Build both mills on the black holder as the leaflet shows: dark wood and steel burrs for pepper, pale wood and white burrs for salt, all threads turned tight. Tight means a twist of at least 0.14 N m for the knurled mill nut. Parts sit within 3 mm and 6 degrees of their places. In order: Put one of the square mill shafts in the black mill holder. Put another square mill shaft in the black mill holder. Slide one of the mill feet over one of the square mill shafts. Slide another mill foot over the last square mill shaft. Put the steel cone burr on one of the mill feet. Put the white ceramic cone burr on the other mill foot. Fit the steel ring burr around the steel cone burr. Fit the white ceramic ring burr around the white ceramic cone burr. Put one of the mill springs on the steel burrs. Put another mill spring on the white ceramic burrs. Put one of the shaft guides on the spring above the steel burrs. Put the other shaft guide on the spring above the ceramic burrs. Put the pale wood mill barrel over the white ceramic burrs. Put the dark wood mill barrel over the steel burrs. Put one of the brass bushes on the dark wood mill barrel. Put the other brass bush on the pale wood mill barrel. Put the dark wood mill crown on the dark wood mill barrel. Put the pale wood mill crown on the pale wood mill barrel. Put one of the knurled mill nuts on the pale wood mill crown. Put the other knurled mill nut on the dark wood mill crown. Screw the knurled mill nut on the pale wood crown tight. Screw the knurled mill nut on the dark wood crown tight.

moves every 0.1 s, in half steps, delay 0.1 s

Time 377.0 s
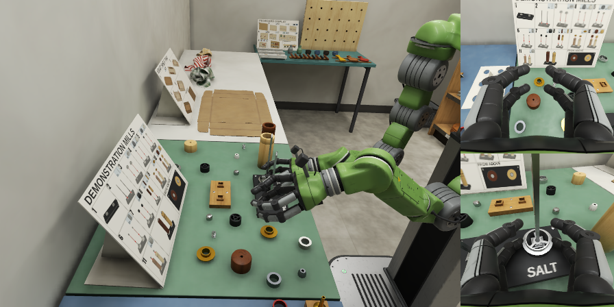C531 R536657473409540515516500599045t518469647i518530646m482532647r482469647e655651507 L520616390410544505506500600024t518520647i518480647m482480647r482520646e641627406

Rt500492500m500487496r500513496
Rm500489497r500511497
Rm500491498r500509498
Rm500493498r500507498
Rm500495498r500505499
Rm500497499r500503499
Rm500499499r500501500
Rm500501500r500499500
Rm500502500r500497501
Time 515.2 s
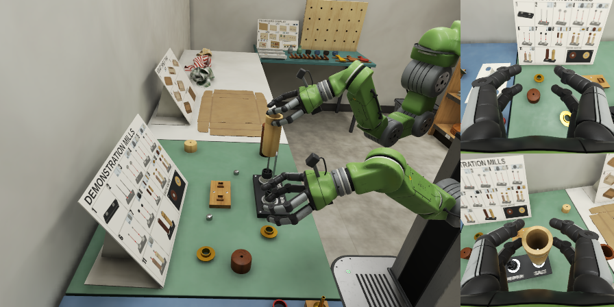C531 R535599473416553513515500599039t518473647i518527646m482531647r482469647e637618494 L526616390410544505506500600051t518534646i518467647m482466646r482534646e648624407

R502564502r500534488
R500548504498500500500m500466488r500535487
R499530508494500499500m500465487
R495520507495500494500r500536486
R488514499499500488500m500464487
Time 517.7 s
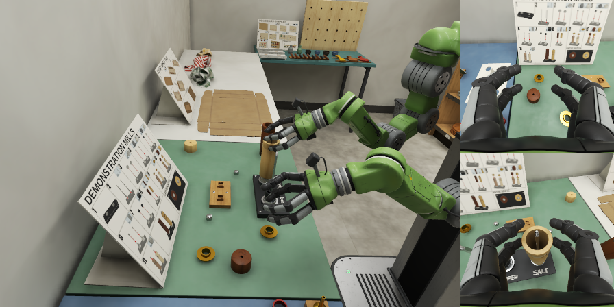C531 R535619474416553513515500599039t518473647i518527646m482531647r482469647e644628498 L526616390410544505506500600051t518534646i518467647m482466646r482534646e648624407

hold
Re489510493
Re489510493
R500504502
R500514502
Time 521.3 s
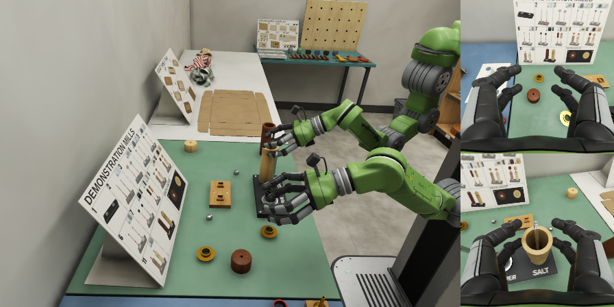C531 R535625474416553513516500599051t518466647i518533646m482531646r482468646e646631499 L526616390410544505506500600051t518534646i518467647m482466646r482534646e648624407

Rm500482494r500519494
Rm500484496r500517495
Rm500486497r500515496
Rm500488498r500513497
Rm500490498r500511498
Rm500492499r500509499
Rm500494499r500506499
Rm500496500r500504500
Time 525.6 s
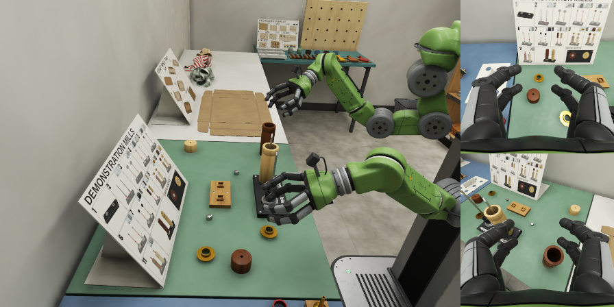C531 R545612522428553455447500585072t518456647i518543646m482544647r482457646e647624522 L526615390410544505506500600051t518534646i518467647m482466646r482534646e648624407

R499554550500480500500
R500536534500486500500
R502518516
hold
hold
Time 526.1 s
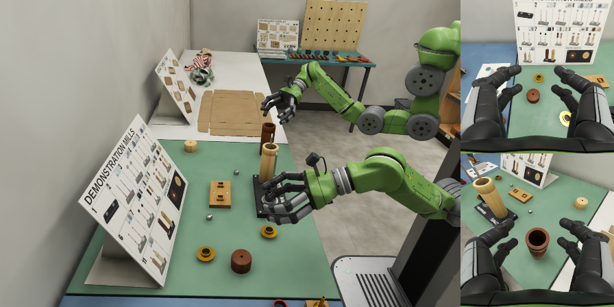C531 R544625533436553444434500575072t518456647i518544646m482544647r482457646e643624529 L526615390410544505506500600051t518534646i518467647m482466646r482534646e648624407

Re481534512
Re481534512
Re483530512
hold
hold
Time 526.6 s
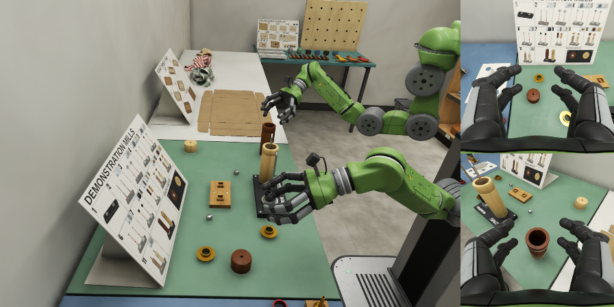C531 R544625533436553444434500575072t518456647i518544646m482544647r482457646e642626529 L526615390410544505506500600051t518534646i518467647m482466646r482534646e648624407

R499510494
R495522490
R493528489
R491528489t500503500i500497500m500497500r500503500
R491526489t500509500i500491500m500492500r500509500
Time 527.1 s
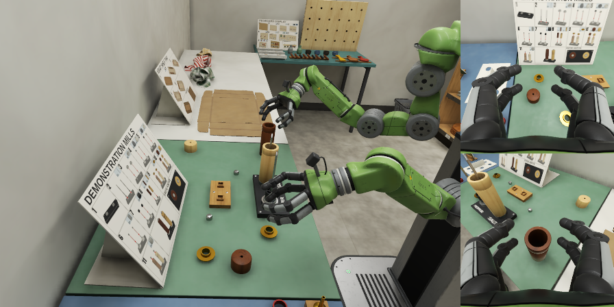C531 R543629531436553444434500575072t518456647i518543646m482543647r482457646e643627528 L526615390410544505506500600051t518534646i518467647m482466646r482534646e648624407

R493522491t500512500i500488500m500488500r500512500
R497512494t500512500i500488500m500488500r500512500
Rt500504499i500495499m500494499r500505499
Rt500510497i500485496m500483496r500516496
Rt500518494i500473491m500470490r500530490
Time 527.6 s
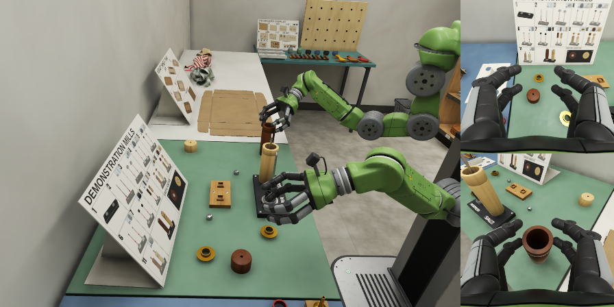C531 R541634530436553444434500575044t518470646i518530646m482533647r482467646e643629527 L526615390410544505506500600051t518534646i518467647m482466646r482534646e648624407

Rt500522492i500468487m500462485r500537485
Rt500511496i500482493m500467488r500533488
R502498498t500486506i500521508m500495500r500504501
R502496498t500483507m500494500r500505501
Rm500493501r500506501
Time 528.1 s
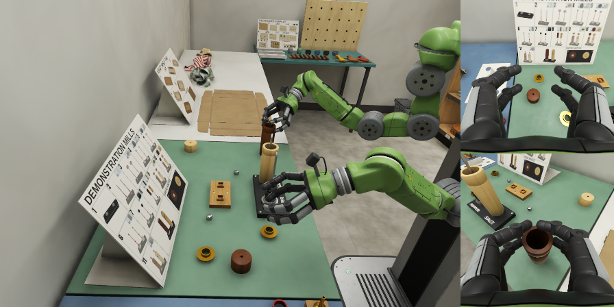C531 R541633529436553444434500576018t518480644i518514643m482533647r482467647e643629527 L526615390410544505506500600051t518534646i518467647m482466646r482534646e648624407

Rm500491500r500508500
Rm500490499r500509499
Rm500490498r500510498
R500490496m500489498r500511498
R497472492m500488497r500512497
R492448481500504500500m500487497r500513497
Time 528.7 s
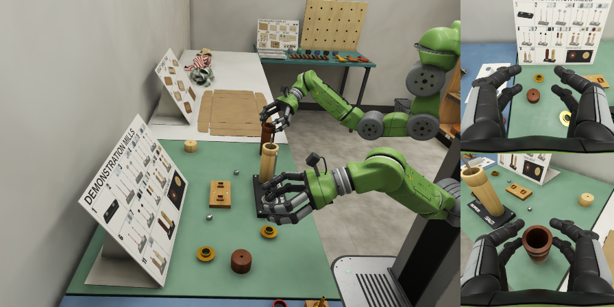C531 R541633529436553444435500576039t518473646i518528646m482532648r482467648e643629527 L526615390410544505506500600051t518534646i518467647m482466646r482534646e648624407

R482430462500508500500r500514497
R474418446500512502500m500486497
R469412439500512502500m500485496r500515496
R469412439500512500500m500484496r500516496
R469412439500514500500r500517496
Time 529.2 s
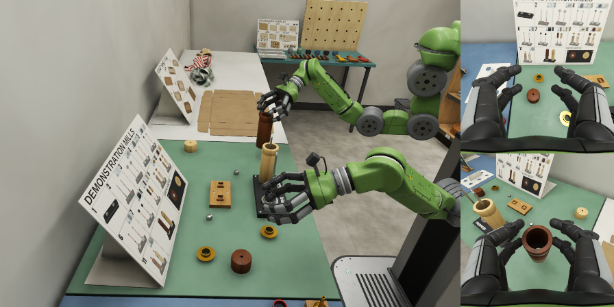C531 R535616519432553449440500580039t518473646i518528646m482532648r482468648e638623525 L526615390410544505506500600051t518534646i518467647m482466646r482534646e648624407

R469412439500514500500m500483495r500518495
R469412439500514502500m500482495
R470412441500514502500m500481495r500519495
R472412441500514502500r500520495
R471412437500514502500m500480494
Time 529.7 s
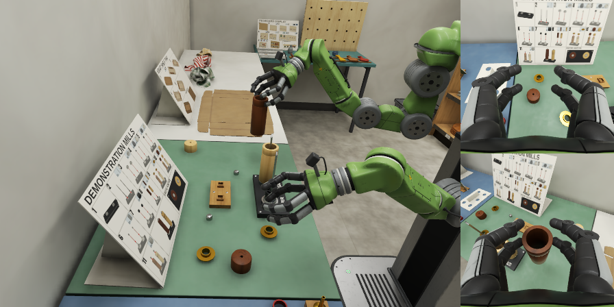C531 R526593503427553458450500587039t518473646i518528646m482532647r482468647e628612520 L526615390410544505506500600051t518534646i518467647m482466646r482534646e648624407

R473416435500514500500m500479494r500521494
R478424426500514500500m500478494r500522494
R487438413500516502500m500478494r500523494
R500460401500516502500m500477493
R511482396500516502500m500476493r500524493
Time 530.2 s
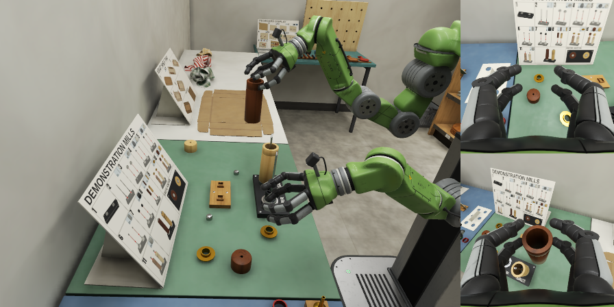C531 R519573485422553468462500593039t518473646i518528646m482532647r482468647e619598509 L526616390410544505506500600051t518534646i518467647m482466646r482534646e648624407

R521500393500514502500r500525493
R527512393500514502500m500475493
R527518397500514500500m500474493r500526492
R526518403500512500500r500527492
R523514417498510500500m500473492r500528491
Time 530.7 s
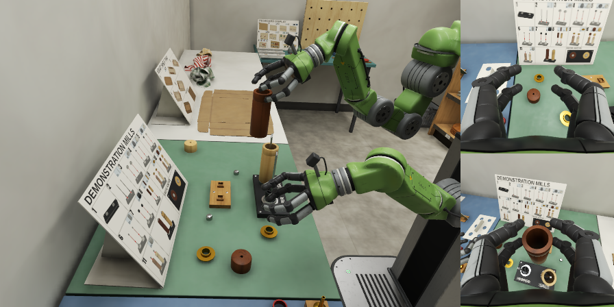C531 R524574457418553479475500597039t518473646i518528646m482532647r482468647e622598491 L526615390410544505506500600051t518534646i518467647m482466646r482534646e648624407

R518512440500506500500m500472492
R513506466500504500500r500529491
Rm500471491
Rm500470491r500530490
R502498504r500531490
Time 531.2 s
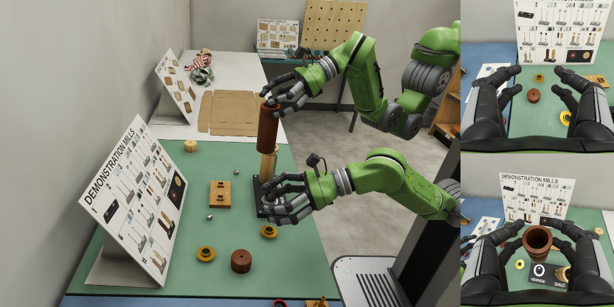C531 R527576443417553484481500598039t518473646i518528646m482532647r482468647e624598483 L526616390410544505506500600051t518534646i518467647m482466646r482534646e648624407

R502498502m500469490
Rr500532489
Rm500468490r500533489e483522490
Rm500467489e483522490
R502498504r500534488
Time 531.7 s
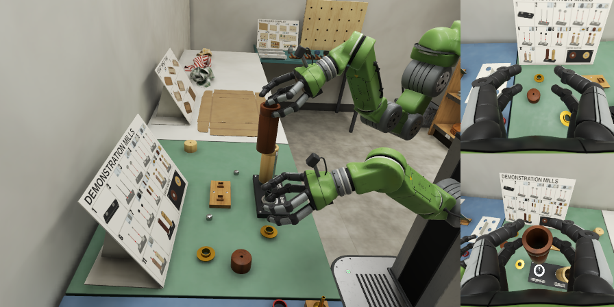C531 R527576443417553484481500598039t518473646i518528646m482531647r482468647e624599483 L526616390410544505506500600051t518534646i518467647m482466646r482534646e648624407

Rm500466488
Rr500535487
Rm500465488r500536487
R506498503
R521500506m500464487r500537486
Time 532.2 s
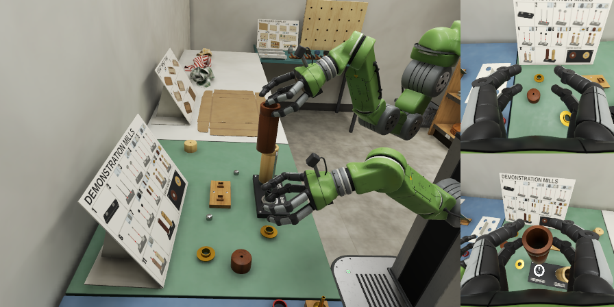C531 R527576443417553484481500598039t518473646i518528646m482531647r482469647e623600482 L526616390410544505506500600051t518534646i518467647m482466646r482534646e648624407

R535506510498500502500m500463487
R546518513r500538485
R546532513498500500500m500462486
R529554509r500539485
R511572505m500461485
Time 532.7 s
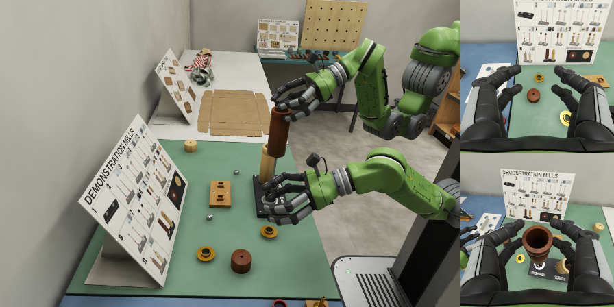C531 R536581445416552482480501598039t518473646i518528646m482531647r482469647e629606485 L526615390410544505506500600051t518534646i518467647m482466646r482534646e648624407

R500584502r500540484
R500584502
R502584502
R502578502
R502568502
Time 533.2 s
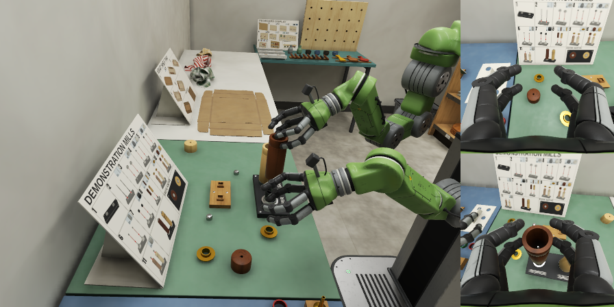C531 R536603446417552483480501598039t518473646i518528646m482531647r482469647e636619490 L526616390410544505506500600051t518534646i518467647m482466646r482534646e648624407

R502556504m500460484
R501540506496500498500
R497526508494500497500
R492518505497500492500
R488514497503500490500
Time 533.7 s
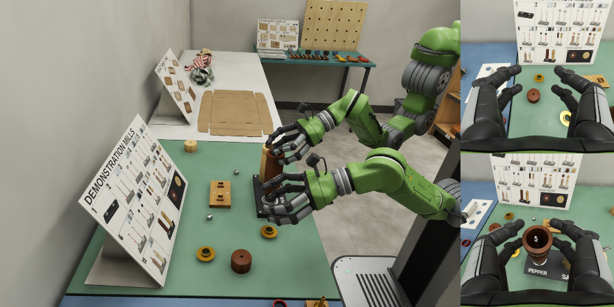C531 R535615447418553481481504598039t518473646i518528646m482531647r482469647e640626493 L526616390410544505506500600051t518534646i518467647m482466646r482534646e648624407

R495506488510500495500
R506502483514500502500
R519502486511500511500
R524500495506500515500
R523502508496500517500
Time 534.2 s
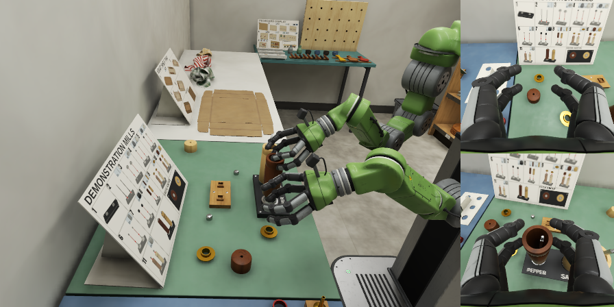C531 R536617443417554486481496598039t518473646i518528646m482531647r482469647e639625491 L526616390410544505506500600051t518534646i518467647m482466646r482534646e648624407

R516500518487498513500
R507502523485498506500
R496500523483500496500
R486500516489500489500
R481498506496500484500
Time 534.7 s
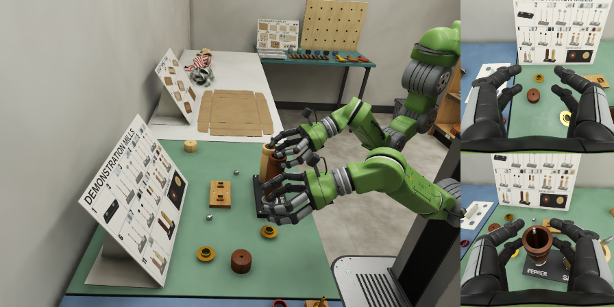C531 R537618448415548480480506598039t518473646i518528646m482531647r482469647e645630496 L526615390410544505506500600051t518534646i518467647m482466646r482534646e648624407

R483498494504500483500
R489498487511500489500
R502500486512500499500
R513500491511500507500
R516502498503500510500
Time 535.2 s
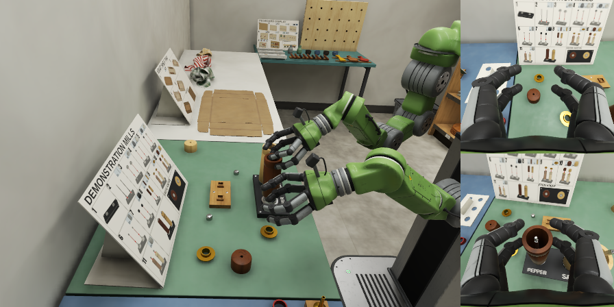C531 R535619445419556483481501598039t518473646i518528646m482531647r482469647e639625493 L526616390410544505506500600051t518534646i518467647m482466646r482534646e648624407

R513504507497500508500
hold
hold
R500498502498500500500
R502498502
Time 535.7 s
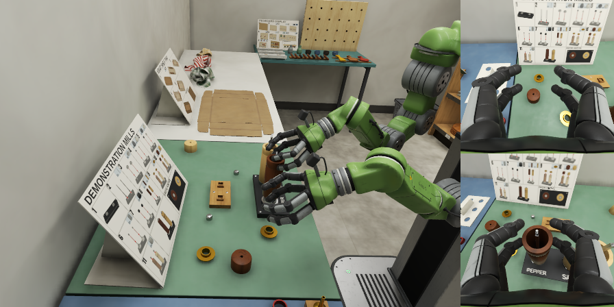C531 R536619446416552483481501598039t518473646i518528646m482531647r482469647e642628494 L526616390410544505506500600051t518534646i518467647m482466646r482534646e648624407

hold
R504498502
R504506502
R502514502
R501514506498500498500
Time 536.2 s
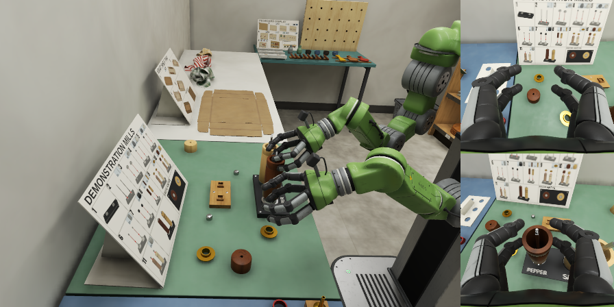C531 R536620446416552483481501598039t518473646i518528646m482531647r482469647e642628494 L526616390410544505506500600051t518534646i518467647m482466646r482534646e648624407

R497508508496500496500
R492504505497500492500
R488502497503500490500
R495500488512500495500
R506500483514500502500
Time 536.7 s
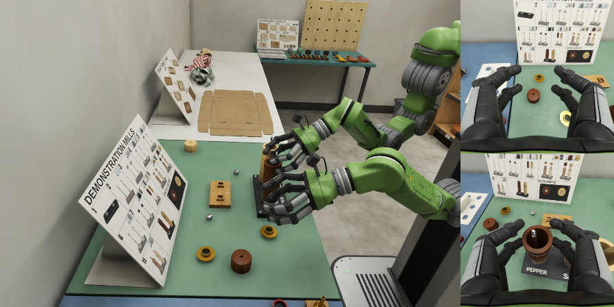C531 R534623446420557483481502598039t518473646i518528646m482531647r482469647e640627494 L526615390410544505506500600051t518534646i518467647m482466646r482534646e648624407

R519502486511500511500
R524504495504500516500
R521504508496500517500
R516502516489498513500
R506500521485498506500
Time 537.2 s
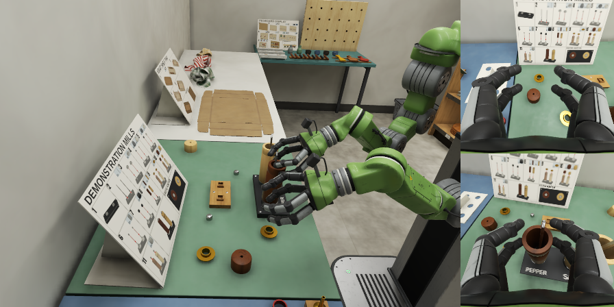C531 R538623444414549485481496598039t518473646i518528646m482531647r482469647e644630494 L526615390410544505506500600051t518534646i518467647m482466646r482534646e648624407

R496500523483500496500
R488500515489500489500
R483500506494500485500
R483500496504500483500
R487500487511500487500
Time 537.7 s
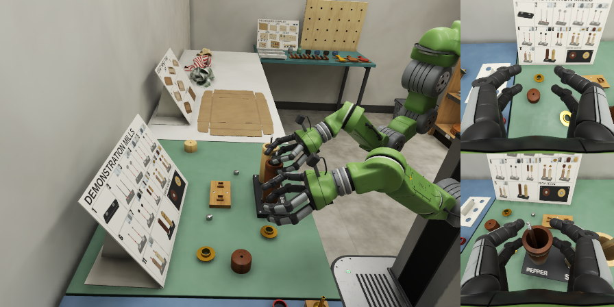C531 R535624448418553480481507598039t518473646i518528646m482531647r482469647e644630497 L526616390410544505506500600051t518534646i518467647m482466646r482534646e648624407

R498498482516500496500
R508500483517500504500
R517504490507500511500
R518504502497500512500
R511504511493500507500
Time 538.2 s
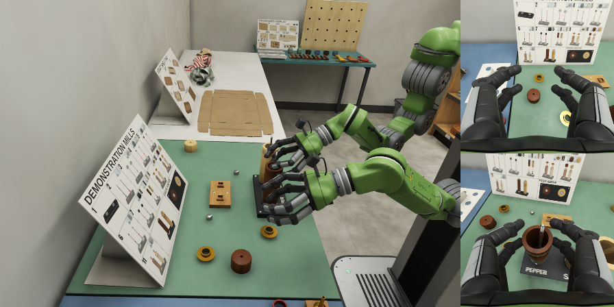C531 R536625444417554486481497598039t518473646i518528646m482531647r482469647e642628493 L526616390410544505506500600051t518534646i518467647m482466646r482534646e648624407

R501504512492500501500
R499504508
R500504504
hold
hold
Rt500496500i500504500m500463485r500537485
